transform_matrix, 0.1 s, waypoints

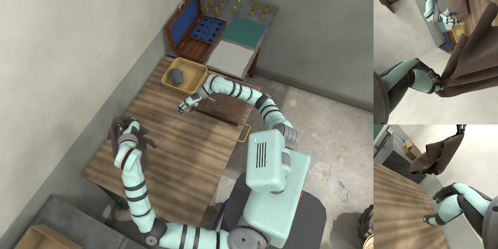R 542 -245 1024, 27 32 -91, 58 70 42, 43, tips 12 11 104, 18 68 105, 3 67 105. L 639 55 1305, 90 -21 -38, 22 97 -1, 1, tips 13 -29 105, 18 -42 105, 5 -43 106. Base. Camera 162 379 2148, 26 -43 -86, -89 -45 -5
right matrix: -0.766 0.581 0.275 0.542 0.643 0.695 0.322 -0.245 -0.004 0.423 -0.906 1.024; gripper: 0.043; thumb: 0.012 0.011 0.104; index: 0.018 0.068 0.105; middle: 0.003 0.067 0.105
left matrix: -0.368 0.224 0.902 0.639 0.074 0.975 -0.212 0.055 -0.927 -0.011 -0.376 1.305; gripper: 0.001; thumb: 0.013 -0.029 0.105; index: 0.018 -0.042 0.105; middle: 0.005 -0.043 0.106
base: 0.000 0.000 0.000

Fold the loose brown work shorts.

right matrix: -0.766 0.581 0.273 0.542 0.642 0.697 0.320 -0.245 -0.005 0.420 -0.907 1.024; gripper: 0.044; thumb: 0.013 0.011 0.104
left matrix: -0.443 0.083 0.893 0.643 -0.069 0.990 -0.126 0.055 -0.894 -0.117 -0.432 1.307; gripper: 0.000; thumb: 0.017 -0.065 0.085; index: 0.015 -0.019 0.092; middle: 0.004 -0.030 0.098
base: 0.001 0.001 0.000
